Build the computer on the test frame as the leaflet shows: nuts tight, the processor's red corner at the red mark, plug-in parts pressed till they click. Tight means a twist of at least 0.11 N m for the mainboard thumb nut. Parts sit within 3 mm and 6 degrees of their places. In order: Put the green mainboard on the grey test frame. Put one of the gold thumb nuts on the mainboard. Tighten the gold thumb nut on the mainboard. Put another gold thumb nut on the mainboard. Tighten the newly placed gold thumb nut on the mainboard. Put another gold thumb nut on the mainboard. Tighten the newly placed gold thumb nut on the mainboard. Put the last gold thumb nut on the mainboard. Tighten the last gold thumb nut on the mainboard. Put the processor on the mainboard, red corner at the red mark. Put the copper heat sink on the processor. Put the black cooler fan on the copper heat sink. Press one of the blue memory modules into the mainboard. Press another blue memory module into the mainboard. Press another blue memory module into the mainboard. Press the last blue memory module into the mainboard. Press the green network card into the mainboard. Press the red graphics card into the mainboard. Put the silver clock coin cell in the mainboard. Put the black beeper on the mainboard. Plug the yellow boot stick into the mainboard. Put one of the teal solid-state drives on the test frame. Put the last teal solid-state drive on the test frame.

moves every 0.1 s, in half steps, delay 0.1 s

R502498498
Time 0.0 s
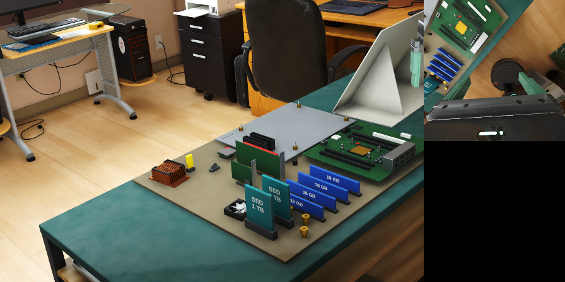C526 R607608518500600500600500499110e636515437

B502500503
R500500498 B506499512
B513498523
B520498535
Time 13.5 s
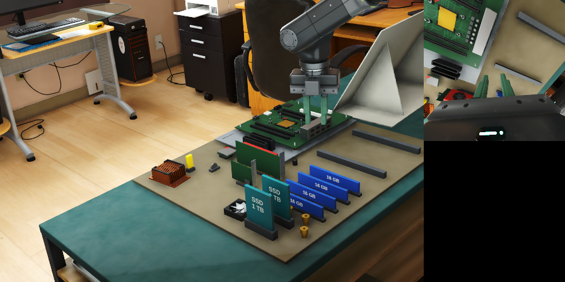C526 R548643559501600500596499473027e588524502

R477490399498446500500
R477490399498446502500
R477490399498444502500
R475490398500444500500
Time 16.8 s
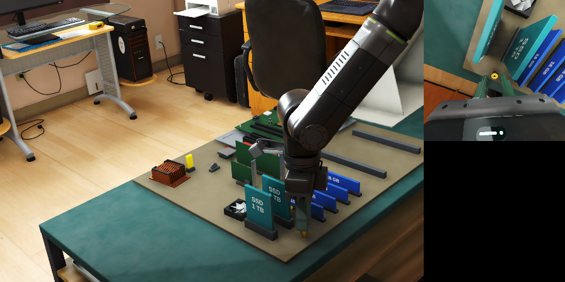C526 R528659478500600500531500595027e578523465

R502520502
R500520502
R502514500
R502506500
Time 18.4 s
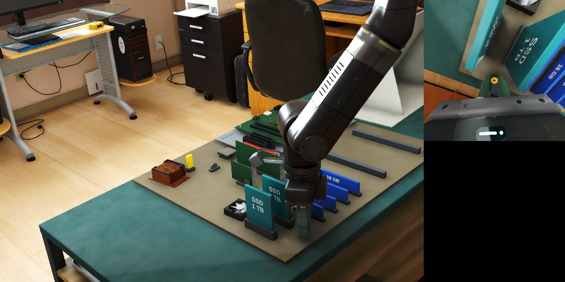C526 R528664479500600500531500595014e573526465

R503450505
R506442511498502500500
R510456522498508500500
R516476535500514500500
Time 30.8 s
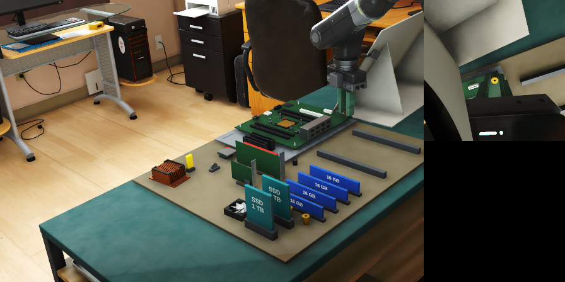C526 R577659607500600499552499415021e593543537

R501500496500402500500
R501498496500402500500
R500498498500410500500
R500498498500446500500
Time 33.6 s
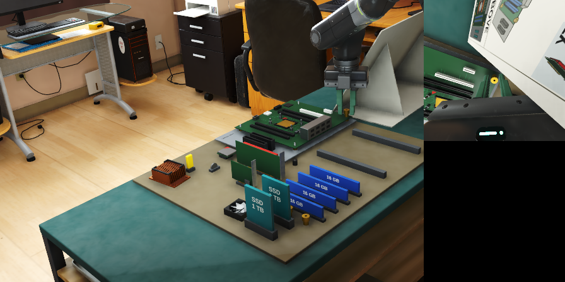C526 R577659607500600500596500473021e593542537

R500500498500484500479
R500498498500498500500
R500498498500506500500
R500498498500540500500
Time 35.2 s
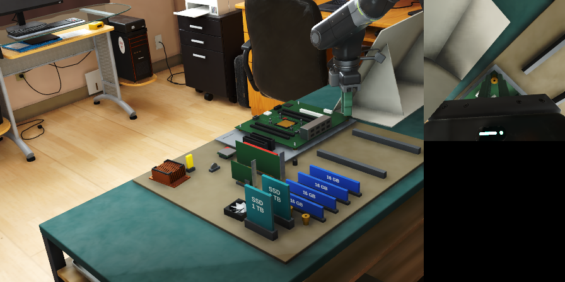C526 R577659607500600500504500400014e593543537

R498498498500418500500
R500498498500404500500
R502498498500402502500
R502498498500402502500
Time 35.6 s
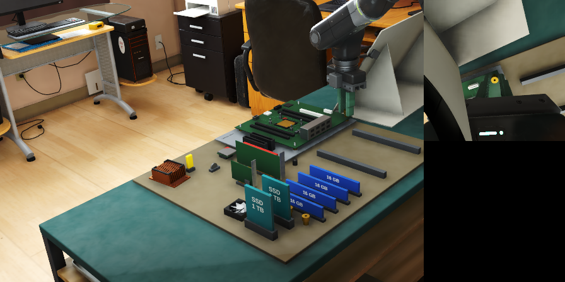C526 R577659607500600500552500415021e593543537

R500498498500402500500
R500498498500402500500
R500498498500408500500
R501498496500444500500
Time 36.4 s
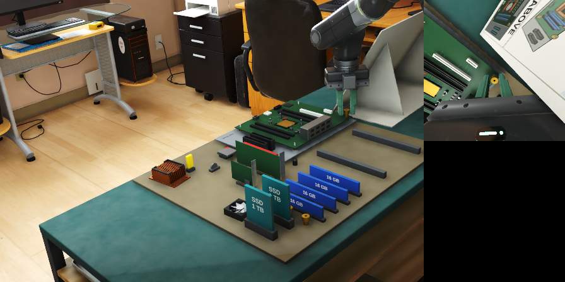C526 R577660607500600499600500498021e593543537

hold
hold
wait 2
R500498498502540500500
R500498498502582500500
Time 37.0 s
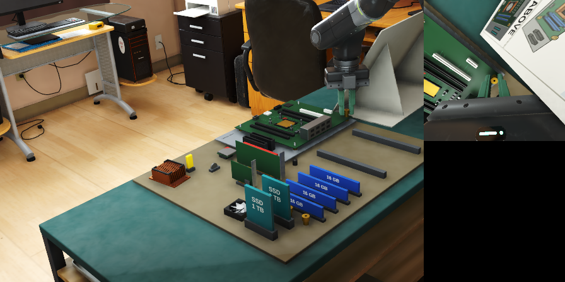C526 R577659607500600499600500494015e593543537

R498498498500598500500
R498498498500598500500
R498498498500598500500
R498498498500598500500
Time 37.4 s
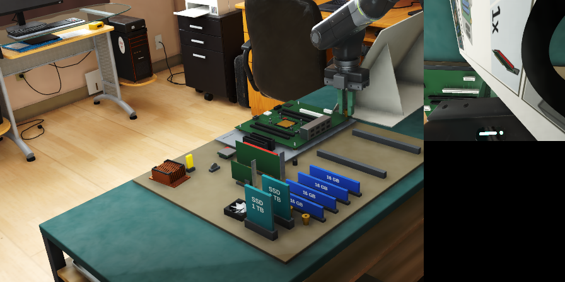C526 R577660607500600500570500428015e593543537

R498498498500598500500
R498498498500592500500
R498498498500558500500
R498498498500522500510
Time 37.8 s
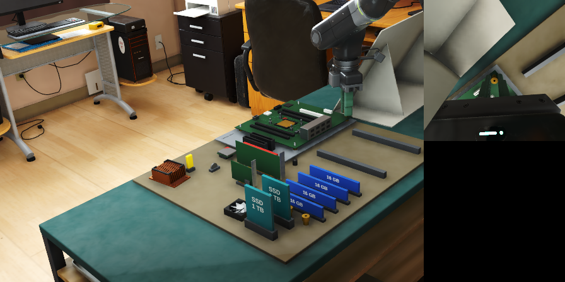C526 R577660607500600500508500400015e593543537

R498498498500502500506
R498498498500490500500
R498498498500456500500
R500498498500420500500
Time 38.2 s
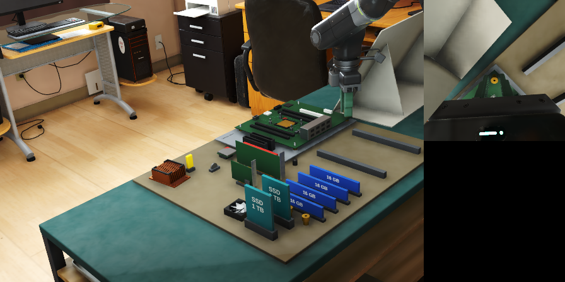C526 R577659607500600500511500401025e593543537

R500498498500404500500
R500498498500402500500
R500498498500402500500
R500498498500402500500
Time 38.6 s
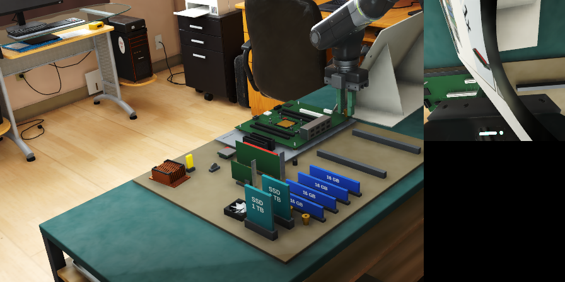C526 R577659607500600500574500432021e593543537

R500498498500402500500
R501498496500408500500
R501498496500444500500
R500498498500482500479
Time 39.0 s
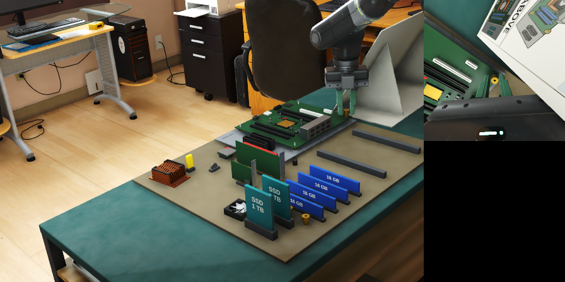C526 R577659607500600500600500494021e593543537

hold
R500498498500506500500
R500498498500540500500
R498498498500578500500
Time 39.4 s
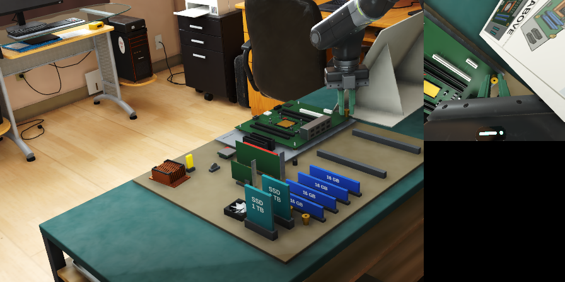C526 R577659607501600500600499492015e593543537

R500498498502596500500
R500498498502600500500
R500498498500598500500
R498498498500598500500
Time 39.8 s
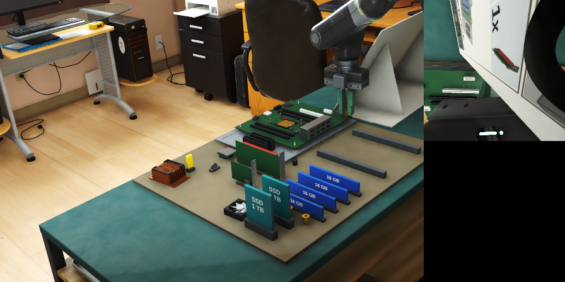C526 R577659607500600500570500428015e593543537

R498498498500598500500
R498498498500592500500
R498498498500558500500
R500498498500522500510
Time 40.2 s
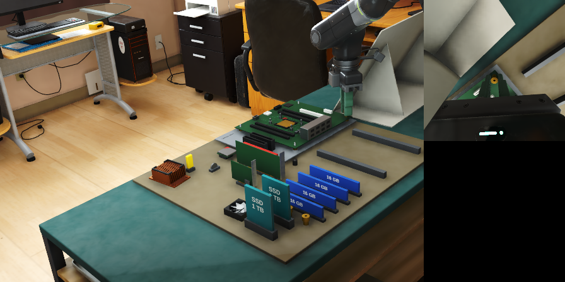C526 R577659607500600500508500400015e593543537

R500498498500502500506
R498498498500490500500
R498498498500456500500
R500498498500420500500
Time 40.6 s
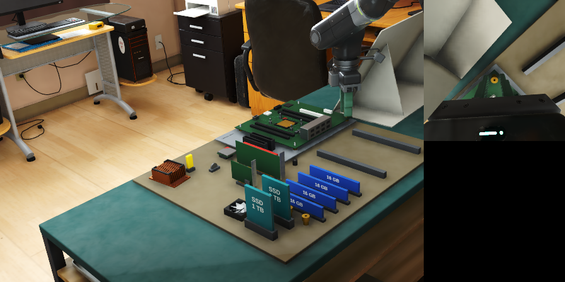C526 R577659607500600500511500401022e593543537

R502498498500404500500
R500498498500402500500
R500498498500402502500
R500500498500402502500
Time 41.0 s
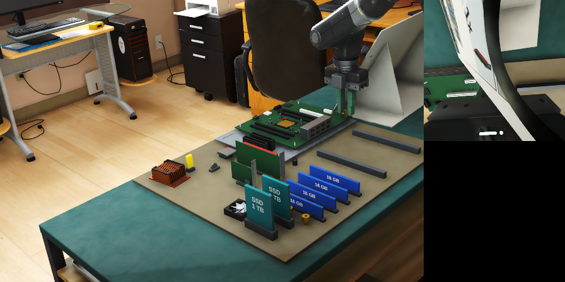C526 R577659607500600500574500433021e593543537

R500498498500402500500
R501498496500410500500
R501498496500446500500
R500498498500482500479
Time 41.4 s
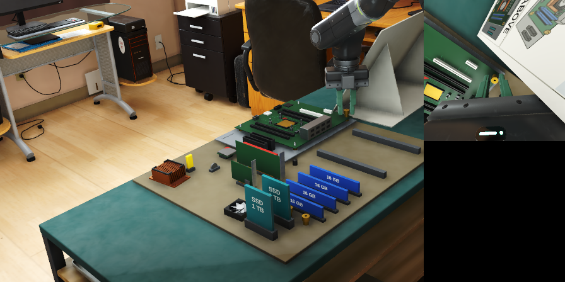C526 R577659607500600499600500494021e593543537

hold
R500500498500506500500
R500500498500540500500
R500498498500578500500
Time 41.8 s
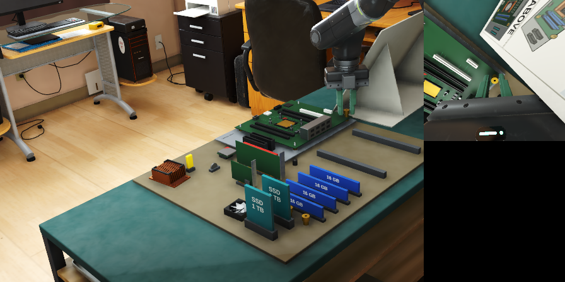C526 R577660607500600499600500492021e593543537

R500498498502596500500
R498498498502598498500
R498498498500598500500
R498498498500598500500
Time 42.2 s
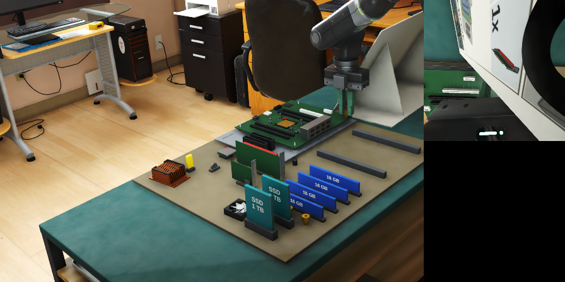C526 R577660607500600500570500428014e593543537

R500498498500598500500
R498498498500592500500
R498498498500558500500
R498498498500520500510
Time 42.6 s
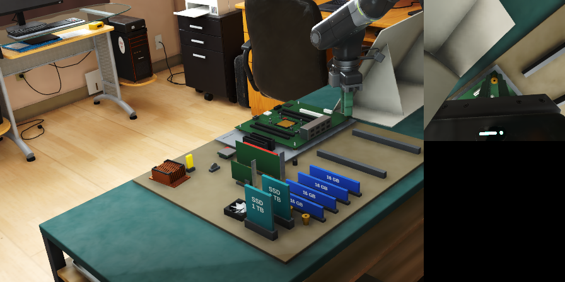C526 R577660607500600499508499400014e593543537

R498498498500502500507
hold
hold
hold
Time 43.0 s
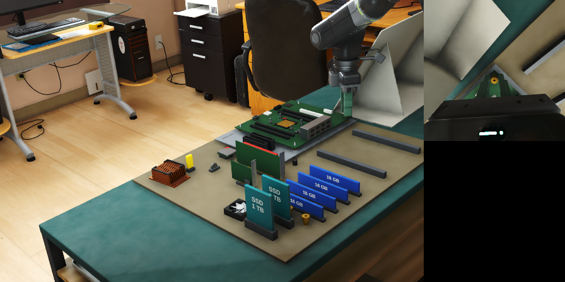C526 R577660607500600500504500400021e593543537

hold
hold
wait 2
R500498498502458500500
R500498498502416500500
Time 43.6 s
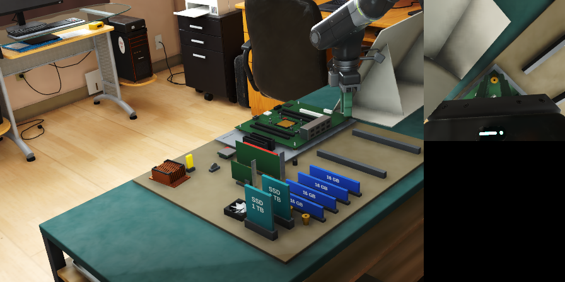C526 R577660607500600500509500400021e593543537

R500498498500402500500
R500498498500402500500
R500498498500402500500
R500498498500402500500
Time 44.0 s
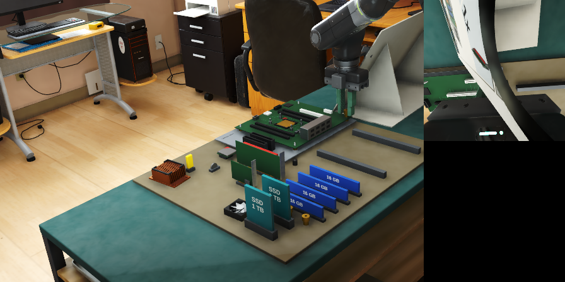C526 R577659607500600500574500432021e593543537

R500498498500402500500
R500498498500410500500
R500498498500446500500
R500498498500482500479
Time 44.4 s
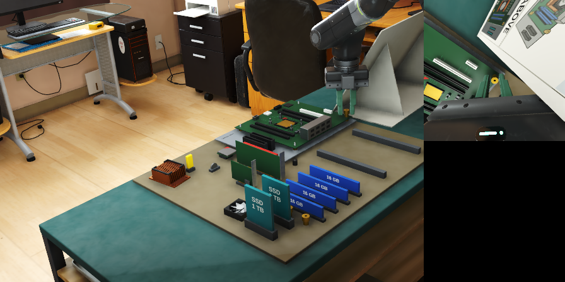C526 R577659607500600500600500494021e593543537

hold
R500498498500506500500
R500498498500540500500
R501500496500578500500
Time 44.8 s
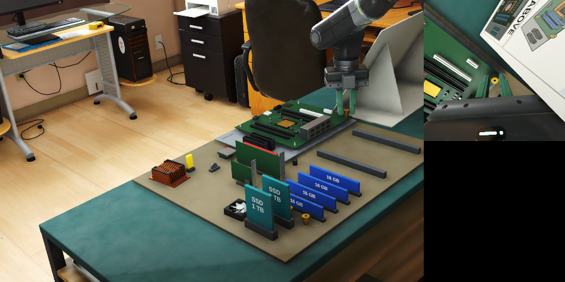C526 R577659607500600500600500491016e593543537

R500500498500596500500
R500500498500598500500
R500498498500598500500
R498498498500598500500
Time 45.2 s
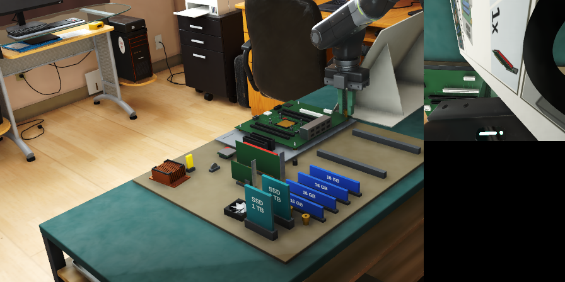C526 R577659607500600500570500428014e593543537

R498498498500598500500
R498498498500592500500
R498498498500558500500
R498498498500522500510
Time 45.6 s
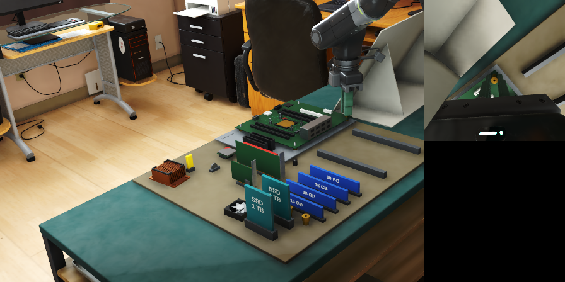C526 R577659607500600500508500400014e593543537

R498498498500502500507
R498498498500490500500
R498498498500456500500
R500498498500420500500
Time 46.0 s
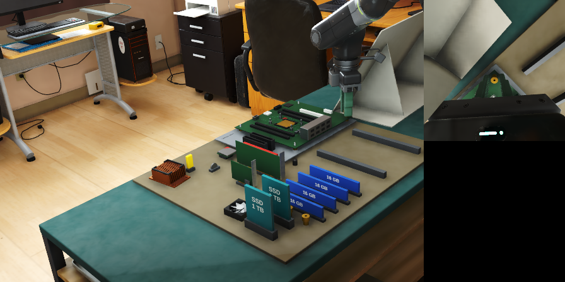C526 R577659607500600500511500401021e593543537

R500498498500404500500
R500498498500402500500
R500498498500402500500
R500500498500402500500
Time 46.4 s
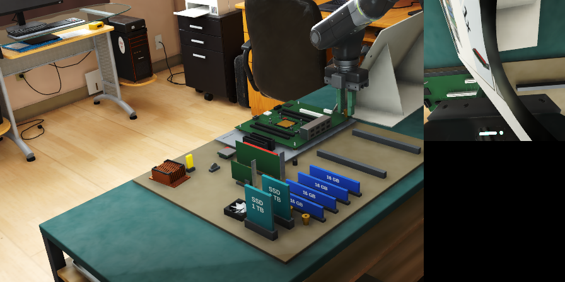C526 R577659607500600500573500432021e593543537

R500500498500402500500
R500498498500408500500
R501498496500444500500
R501498496500482500479
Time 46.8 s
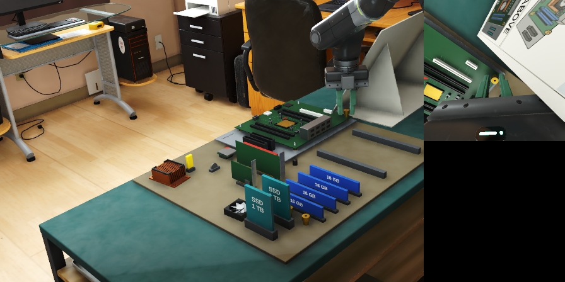C526 R577659607500600500600500494021e593543537

R500498498
R500498498500506500500
R500498498500540500500
R500498498500578500500
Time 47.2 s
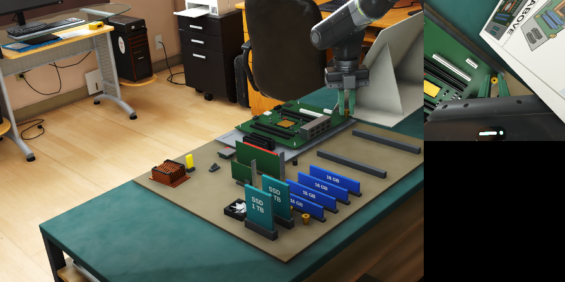C526 R577659607500600500600500492014e593543537

R500498498500596500500
R500498498500598500500
R500498498500598500500
R500498498500598500500
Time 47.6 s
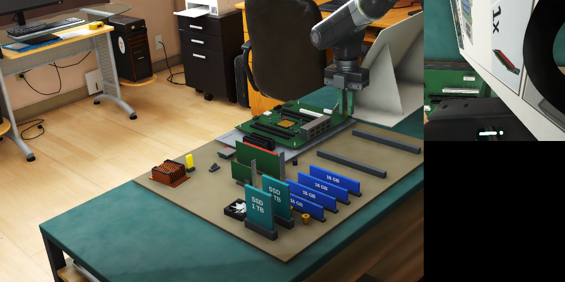C526 R577659607500600500570500429014e593543537

R500498498500598500500
R500498498500592498500
R500498498500558498500
R500498498500522500510
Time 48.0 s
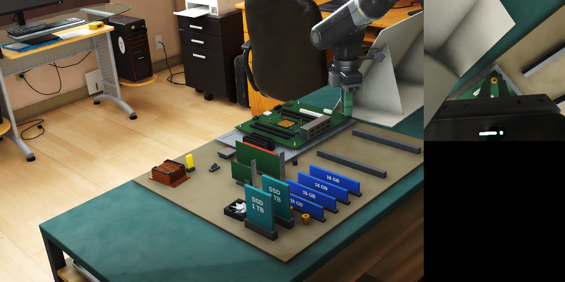C526 R577659607500600500508500400014e593543537

R500498498500504500507
R500498498500490500500
R500498498500456500500
R500498498500420500500
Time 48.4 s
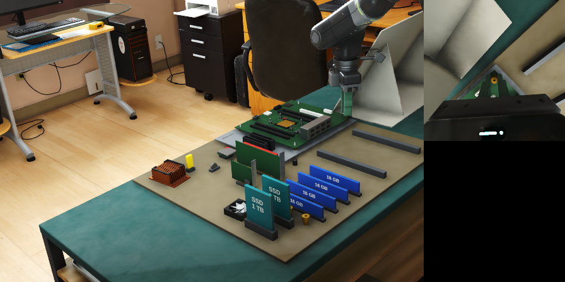C526 R577659607500600500511500401019e593543537

R498498498500404500500
R500498498500402500500
R500498498500402500500
R500498498500402502500
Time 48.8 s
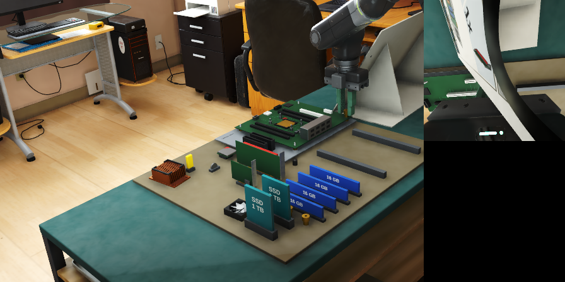C526 R577659607500600500574500433021e593543537

R500498498500402502500
R500498498500410500500
R501498496500446500500
R501500496500482500479
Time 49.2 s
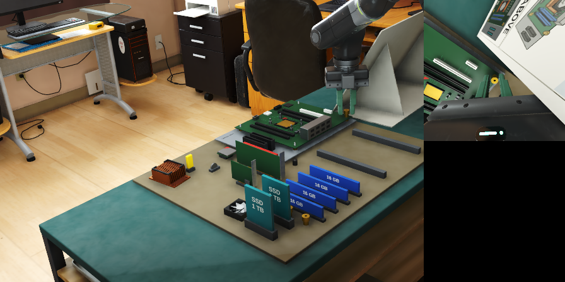C526 R577659607500600500600500494021e593543537

hold
hold
R500498498500500500500
hold
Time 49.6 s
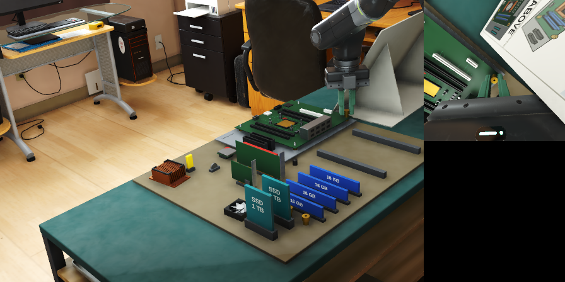C526 R577659607500600499600500498014e593543537

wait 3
R500498498502540500500
R500498498502582500500
R500498498500598500500
R500498498500598500500
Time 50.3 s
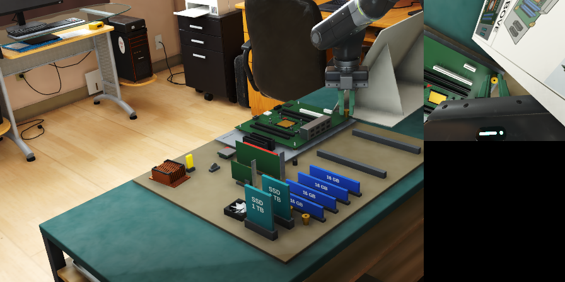C526 R577660607500600500595500468014e593542537

R500498498500598500500
R500498498500598500500
R500498498500598500500
R500498498500592500500
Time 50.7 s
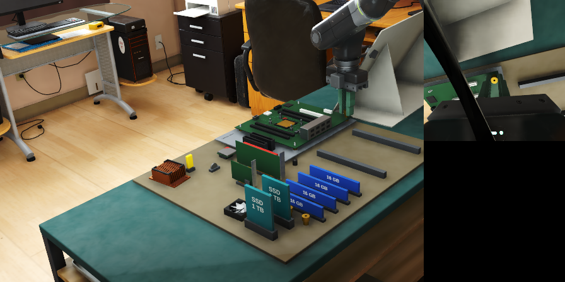C526 R577660607500600500547500412014e593543537

R500498498500558500500
R500498498500520500510
R500498498500502500507
R500498498500492500500
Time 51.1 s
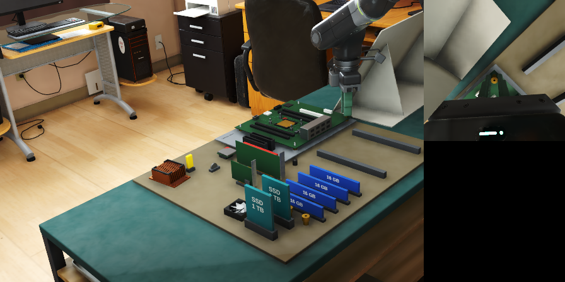C526 R577660607500600500504500400014e593543537

R500498498500456500500
R500498498500420500500
R500498498500406500500
R500498498500402500500
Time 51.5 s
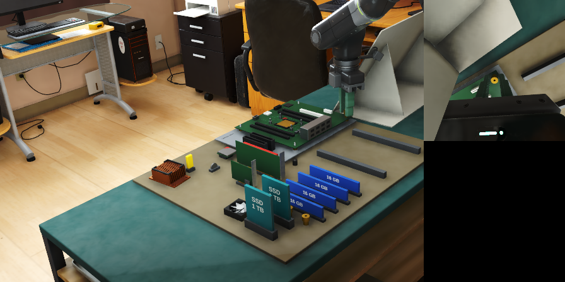C526 R577659607500600500535500407021e593543537

R500498498500402500500
R500498498500402500500
R501498496500402500500
R501498496500410500500
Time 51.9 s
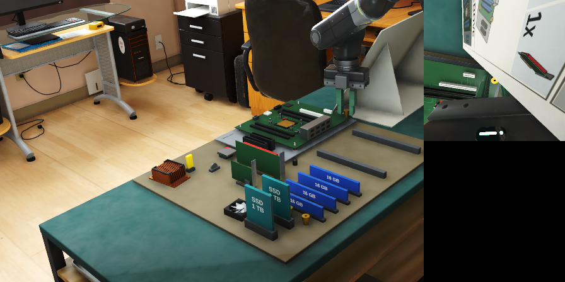C526 R577659608500600500590500456021e593543537

R500498498500444500500
R500498498500482500479
R500500498500498500500
R500498498500506500500
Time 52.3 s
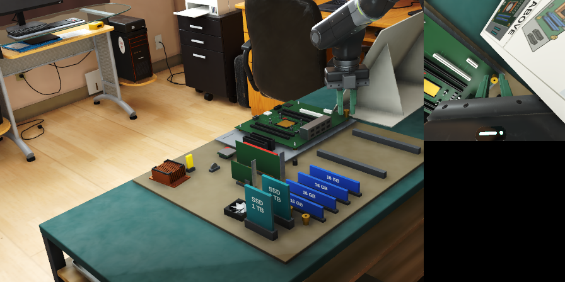C526 R577659607500600500600500498021e593543537

R500498498500540500500
R500498498500578500500
R498498498500596500500
R498498498500598500500
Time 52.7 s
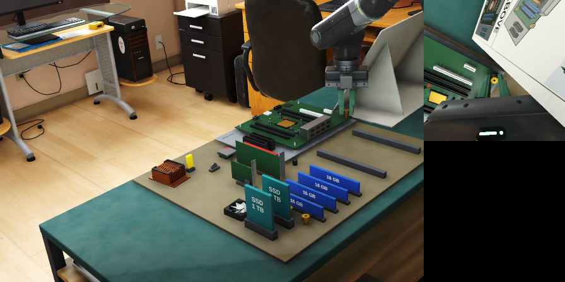C526 R577659607500600499595500468015e593543537

R498498498500598500500
R498498498500598500500
R498498498500598498500
R498498498500592498500
